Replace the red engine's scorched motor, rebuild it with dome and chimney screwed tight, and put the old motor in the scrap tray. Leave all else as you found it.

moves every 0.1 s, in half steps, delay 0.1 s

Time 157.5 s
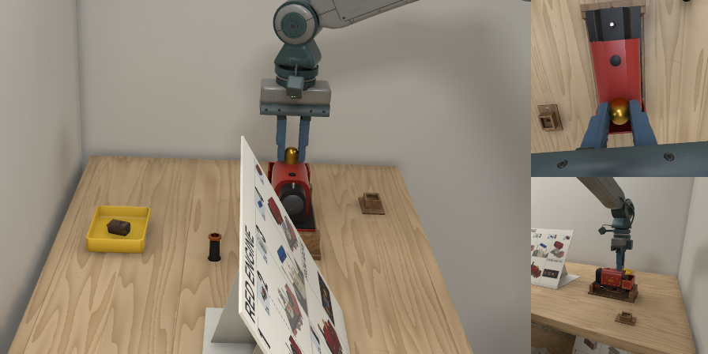C524 R518642588500600500400500502022e594552559

R500500500500622500500
R500500500500628500500
R500500500500628500500
R500500500500628500500
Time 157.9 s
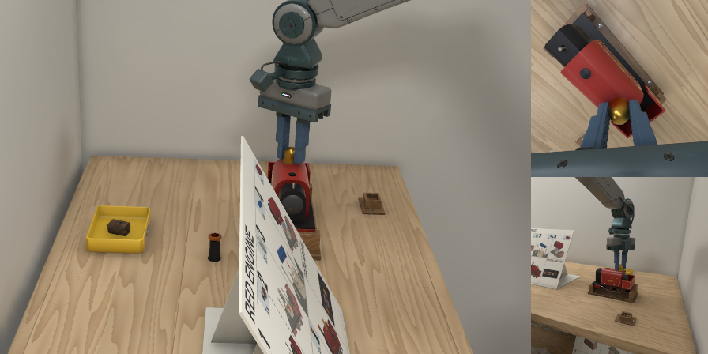C524 R518642588500600500434500576022e591550553

R500500500500628500500
R500500500500628500500
R501500499500628500500
R501500499500628500500
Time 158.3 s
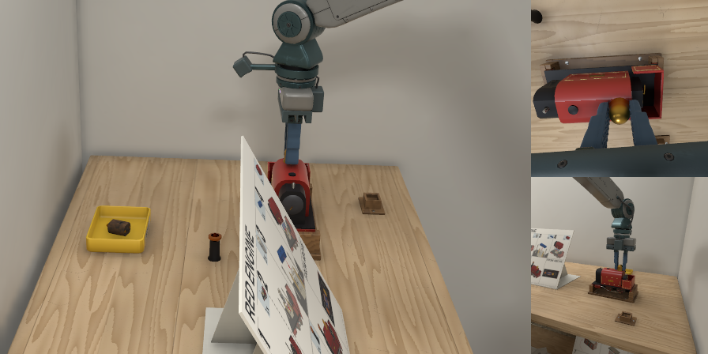C524 R518642588500600500518500598022e587548547

R501502499500628500500
R501502499500626500500e483502477
R501502499499626499500
R500502497499628499500
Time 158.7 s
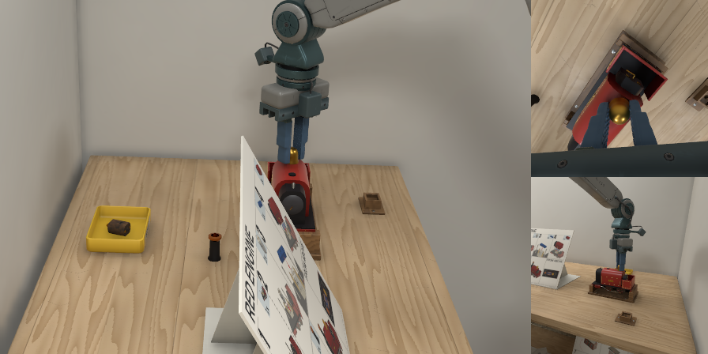C524 R518642588500600500588500548022e584549541

R500502497500628500500
R500502497501628499500
R501502499500628500500
R501502499500624500500
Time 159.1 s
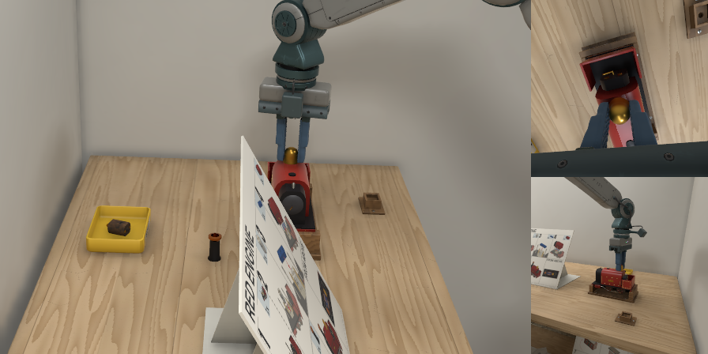C524 R518642588500600500592500462022e580550535

R500502497500602500500
R500502497500576500500
R500502497500542500500
hold
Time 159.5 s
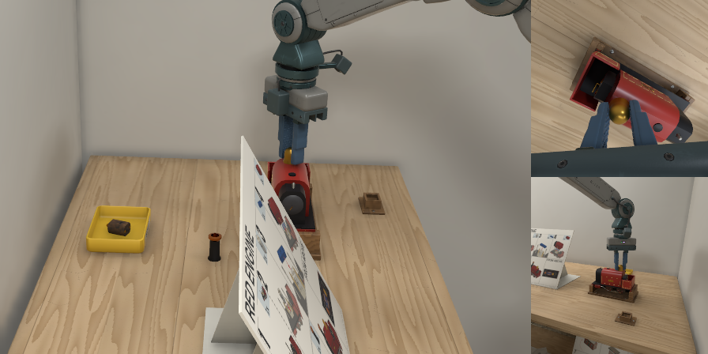C524 R518642588499600500550500413022e577551532

hold
hold
R500502497500524500500
R500502497500546500500
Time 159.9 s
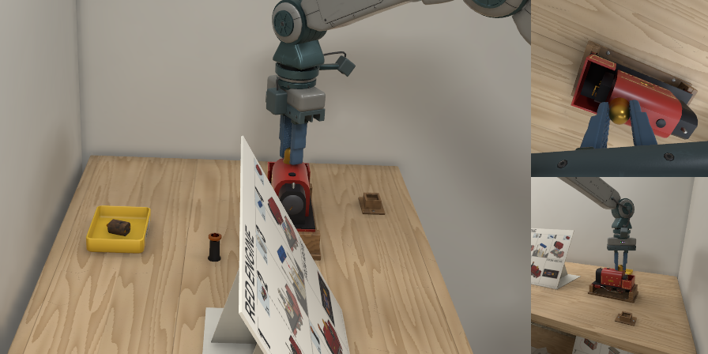C524 R518642588499600500547500411022e577551531

R500502497500538500500
R500502497499516499500
hold
hold
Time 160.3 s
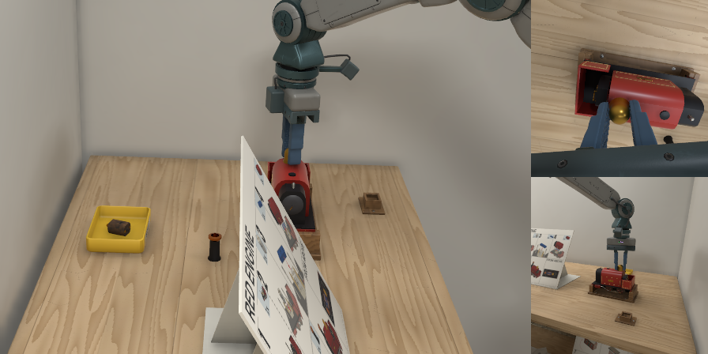C524 R518642588500600500527500404022e576552530

R500502497500500500512
hold
hold
hold
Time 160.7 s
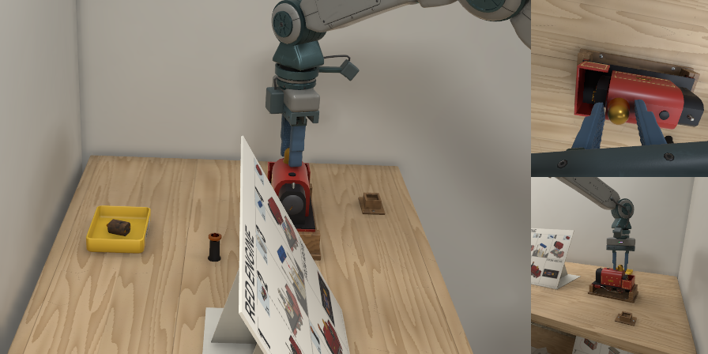C524 R518642588500600500527500404034e576551530

hold
hold
R500476500
R497452497500492500500
R485446484500454500500
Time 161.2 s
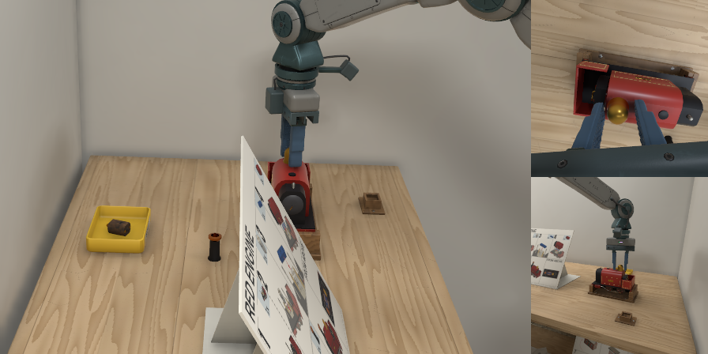C524 R518640588500600500527500404034e577550529

R469462466500416500500
R457486453500394500500
R453504446500388500497
R453518443499388499500
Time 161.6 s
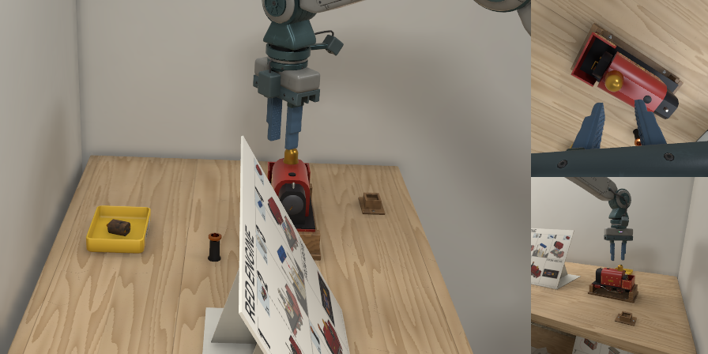C524 R511633580500600500575500434034e578549529

R451524444500388500500e489518508
R454530447500388500500
R454532447500388500500
R454536447499388499500
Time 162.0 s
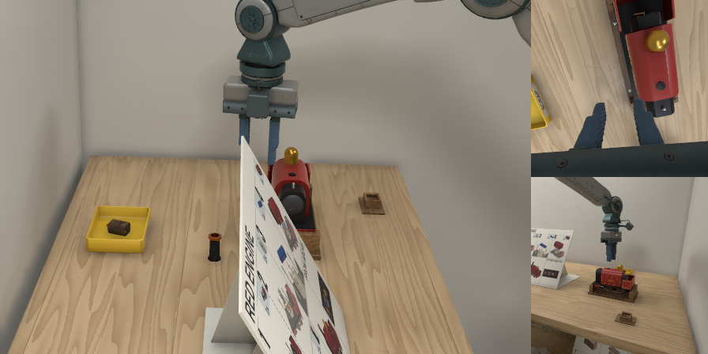C524 R502638569500600500600500507031e575553530

R455538449499388501500
R458542451499388501500
R461544454500390500500
R465546459500398500500
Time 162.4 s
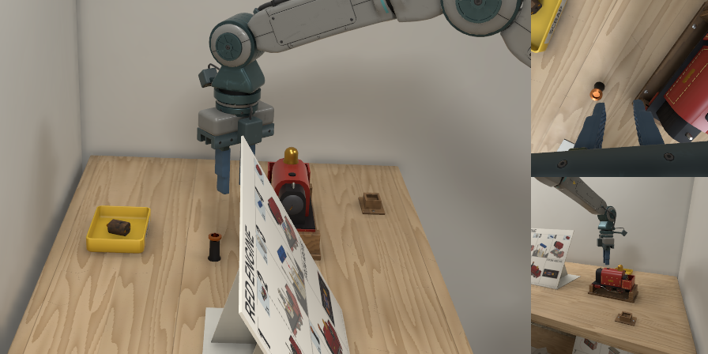C524 R493646559500600500566500575031e570561531

R474544470500412500500
R487528484499444501500
R494512494
hold
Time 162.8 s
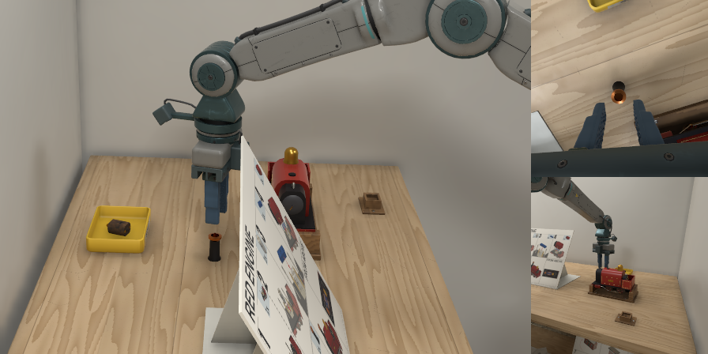C524 R488654554500600500520500598031e568566531

hold
hold
R500520500
R500542500
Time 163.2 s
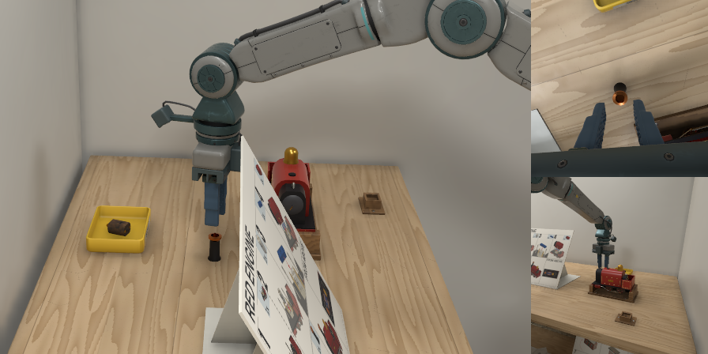C524 R488655554500600500520500598031e568567532

R500556500
R500552500
R500544500
R500538500
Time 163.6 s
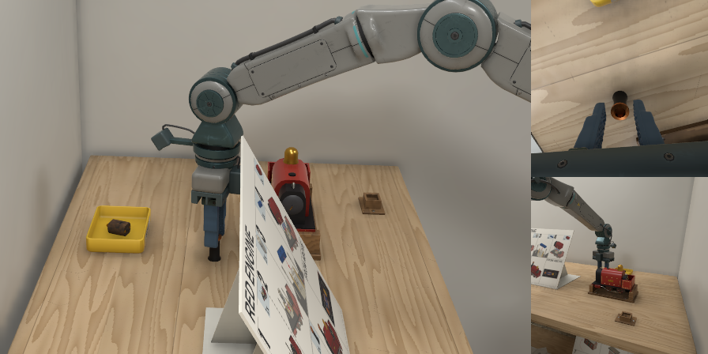C524 R488665554500600499520500598031e566572532

R500524500
hold
hold
R500498500500500500479
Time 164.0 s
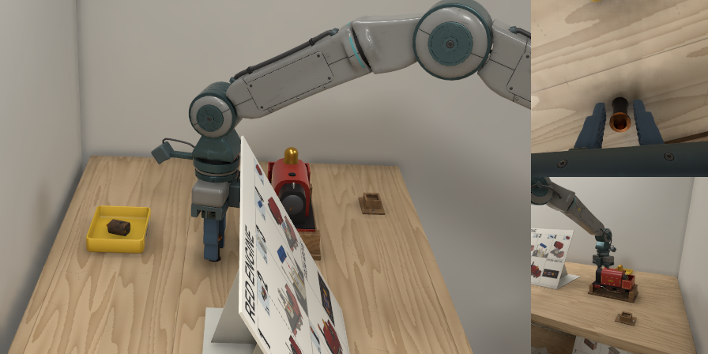C524 R488668554500600500520500598031e565573532

hold
hold
hold
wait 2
R501472501500470500500
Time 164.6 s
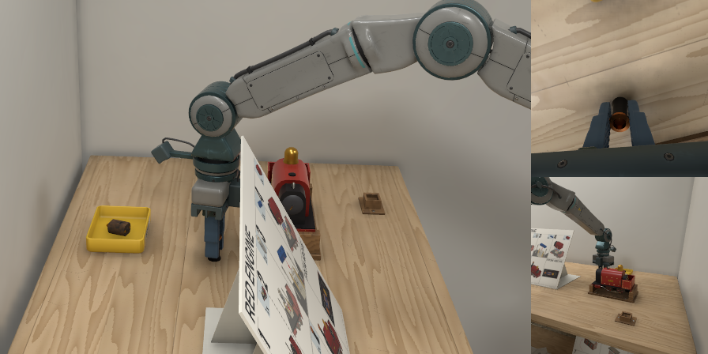C524 R488668554500600499520500598019e565573532

R504442501500438500500
R508420503500410500500
R514420506500396500500
R521422510500388500500
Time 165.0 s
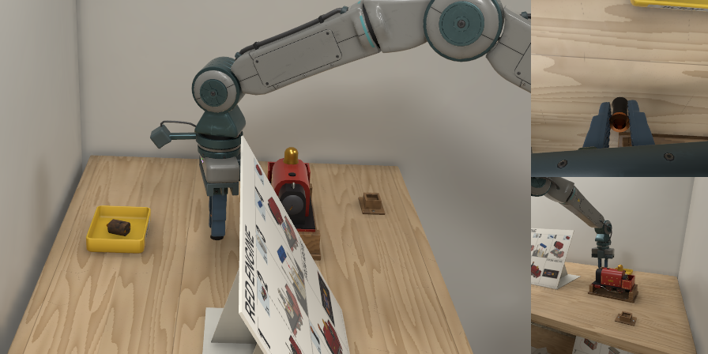C524 R490655554500600500465500594019e570566535

R530424513500386500500
R539430515500384500500
R548436518500384500500e553448537
R558446522500384500500e560448542
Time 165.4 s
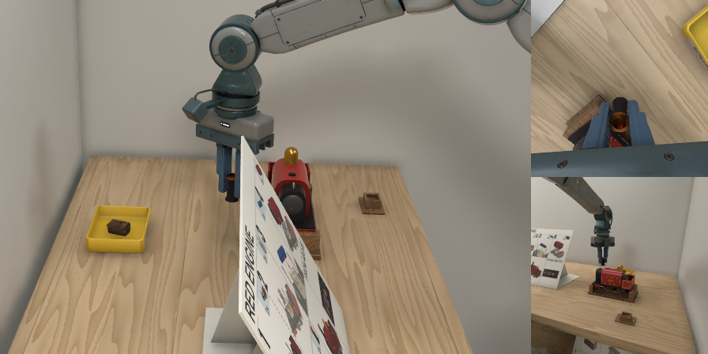C524 R497641557500600500408500540019e579555541

R563454525500384500500e563452542
R568466526499384499500
R570476526500386497500
R568492526500394500500
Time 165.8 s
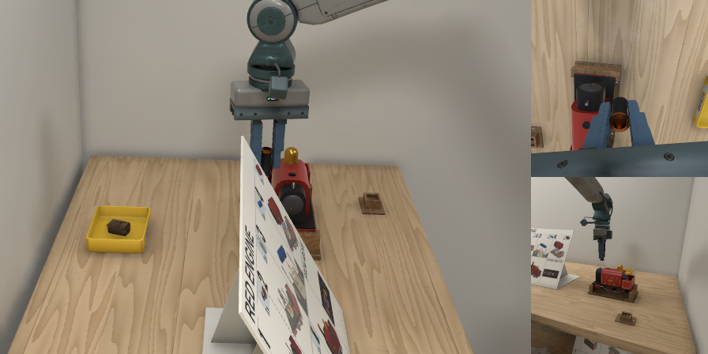C524 R510633563500600500408500461019e592546549

R558504522500408500500
R535508513500444500500
R513504504499478499500
hold
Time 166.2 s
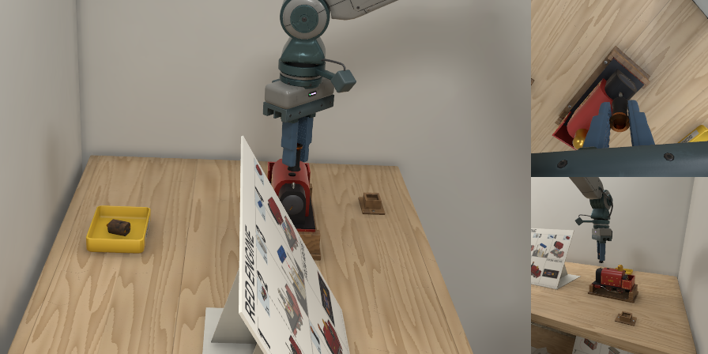C524 R518634566500600500433500426019e599543553

R500500500500500500500
hold
hold
R499518499500492500500
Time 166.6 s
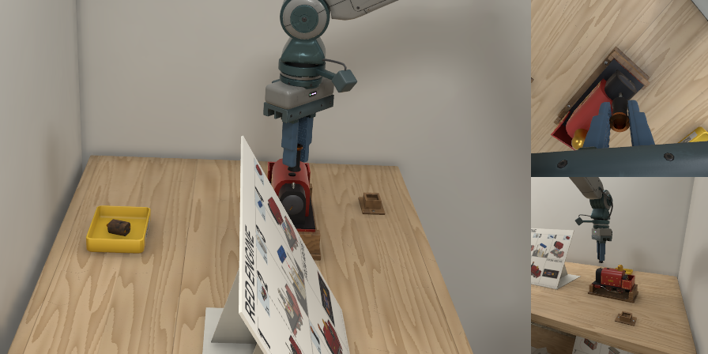C524 R518634566500600500433500426019e599543553

R499534499500486500500
R499538499500488500500
R499524499
R501512499
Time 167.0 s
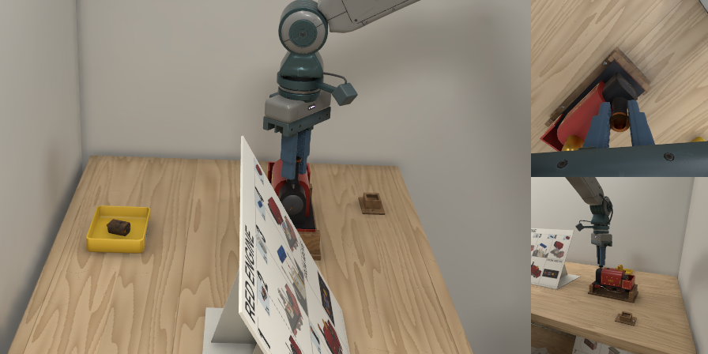C524 R518640565500600500438500421019e597545555

hold
hold
R499500499
hold
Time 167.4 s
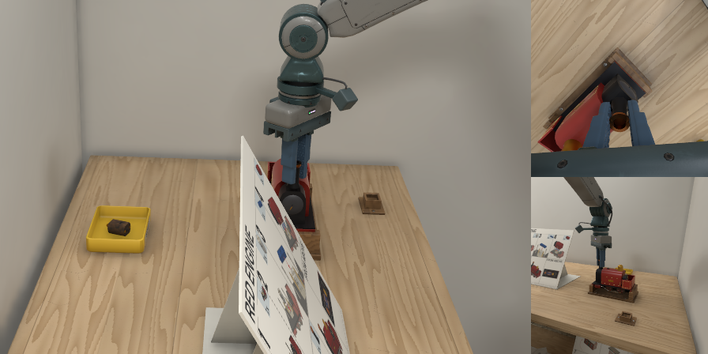C524 R518641565500600500438500422019e597546555

hold
R497500500
hold
R499502501
R500502500
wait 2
R500502500500550500500
R500502500500600500500
R500502500500626500500
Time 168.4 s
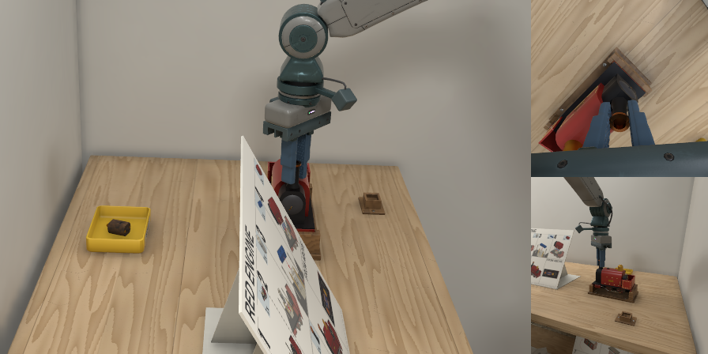C524 R518641565500600500423500436019e596544552

R500502500500628500500
R500502500500628500500
R500502500500628500500
R500502500500628500500e486492472
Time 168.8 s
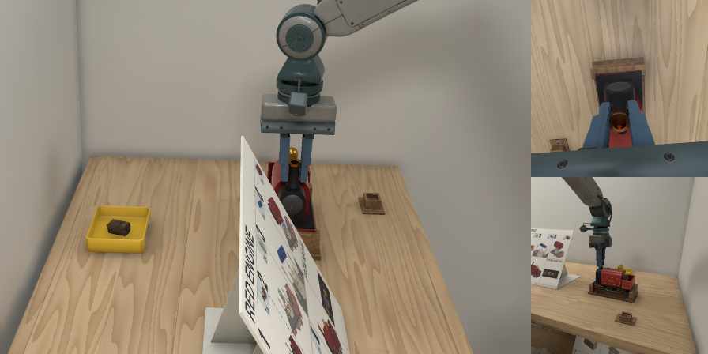C524 R518641565500600500402500520019e593542545

R500502500500628500500
R500502500500628500500
R501502499500628500500
R501502499500628500500
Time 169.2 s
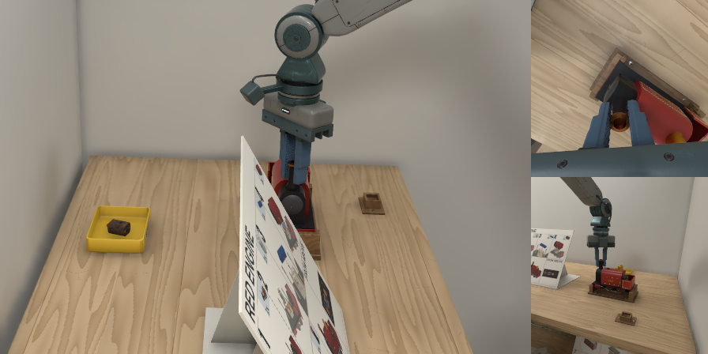C524 R518641565500600500454500589019e590540539

R501502499500630500500
R501502499500630500500
R501502499500628500500
R501502499500628500500
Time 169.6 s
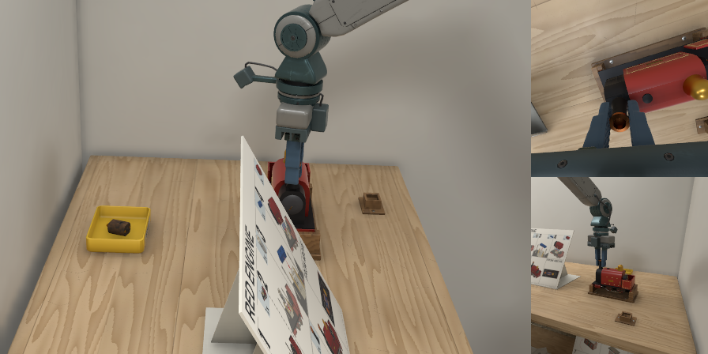C524 R518641566500600500542500591019e587540531

R501502499500628500500
R501502499499628499500
R500502497499628499500
R500502497500628500500e485506470
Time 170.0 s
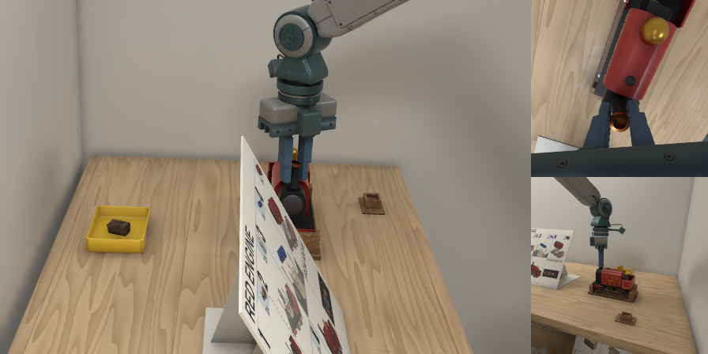C524 R518641566500600500597500525019e584541525

R500502497501628499500
R500502497501628499500
R500502497500628500500
R500502497500628500500
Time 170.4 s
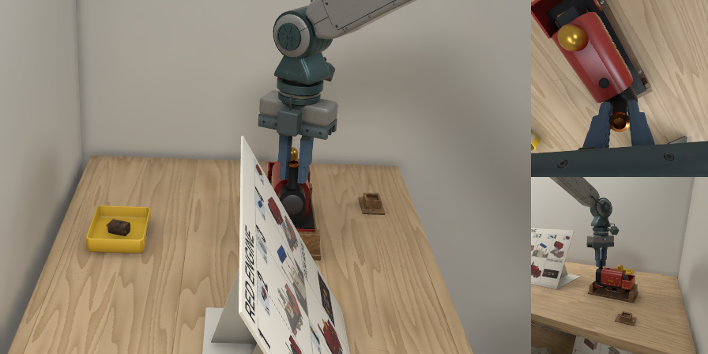C524 R518641566500600500580500440019e581542518

R500502497500628500500
R500502497500628500500
R500502497500620500500
R500502497500580500500
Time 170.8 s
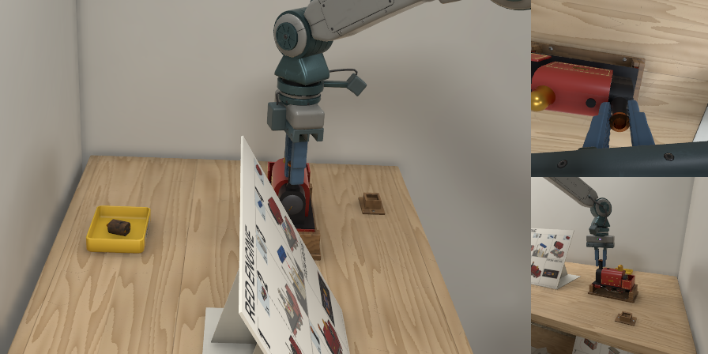C524 R518641566499600500503500400019e577545511

R500502497500532500510
hold
R500502500
R500500500500500500500
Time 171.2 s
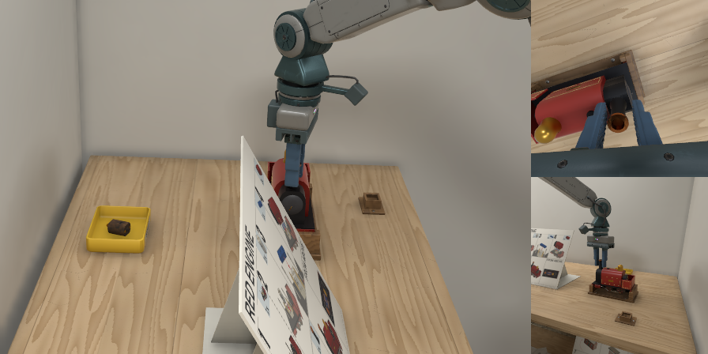C524 R518641565499600500479500402029e576546510

hold
R500500500
hold
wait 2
R500500500500450500500
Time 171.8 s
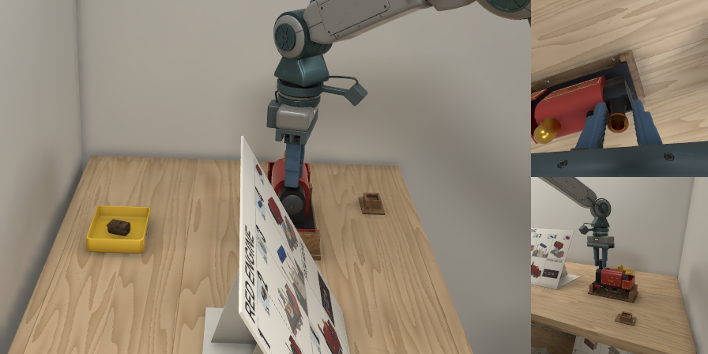C524 R518641565499600500479500402029e576546510

R500500500500400500500
R501498501500374500500
R500498500500372500500
R500498500500372500500
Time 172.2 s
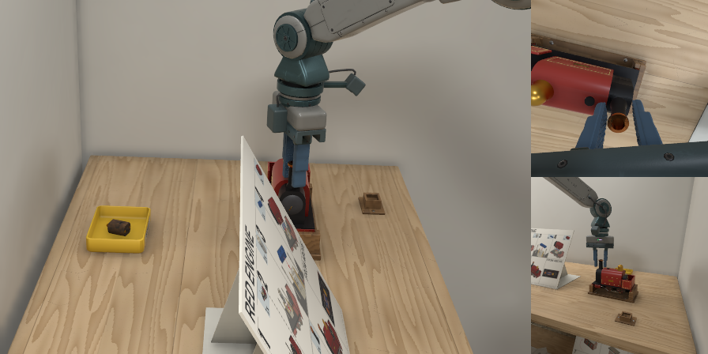C524 R518641565499600500553500415029e579543516

R500500500500372500500
R500500500500372500500
R500500500500372500500
R500500500500372500500e518492541
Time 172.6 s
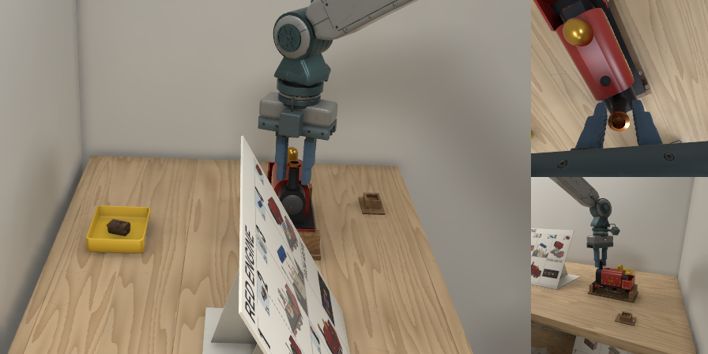C524 R518641565500600500599500488029e583541522

R500498500499374499500
R500498500500374500500
R500500500500372500500
R500500500500372500500
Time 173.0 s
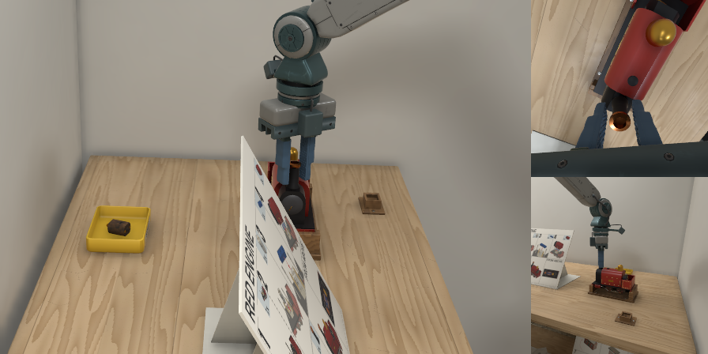C524 R518641565500600500572500570029e586540530

R501500501500372500500
R500500500500372500500
R500498500500372500500
R500500500500372500500
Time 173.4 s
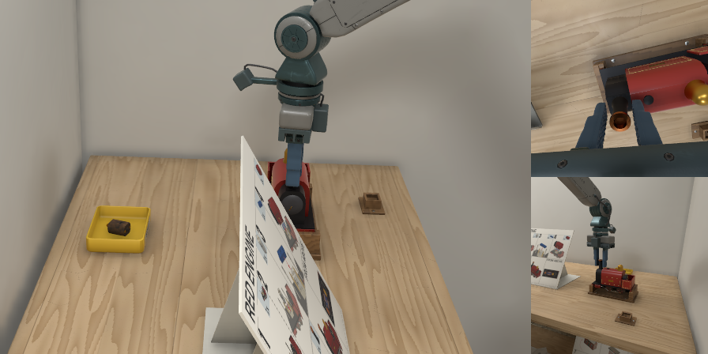C524 R518641565500600500490500600029e589540536

R500500500500372500500
R500500500500372500500
R500498500500382500500
R500500500500422500500
